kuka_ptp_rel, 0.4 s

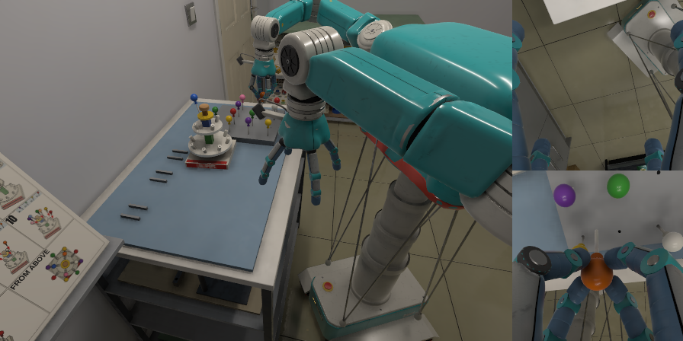R joints 53 96 -49 123 -82 82 34, 365 -406 1031, 6 1 -100, -99 -13 -6, 20, tips 0 -17 122, 16 0 122, 0 16 122, -17 0 122. L joints 98 48 -70 100 -74 96 -16, 429 128 1125, 0 0 -100, 0 -100 0, 126, tips 0 73 123, 73 0 123, 0 -73 123, -73 0 123. Torso joints 480. Base. Camera 593 505 1473, -16 -75 -64, -97 24 -4

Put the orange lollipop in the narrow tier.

R: PTP_REL {A1 7.22, A2 -9.75, A3 2.31, A4 -9.93, A5 -3.34, A6 3.92, A7 -5.91}
R: GRIP(5.0)
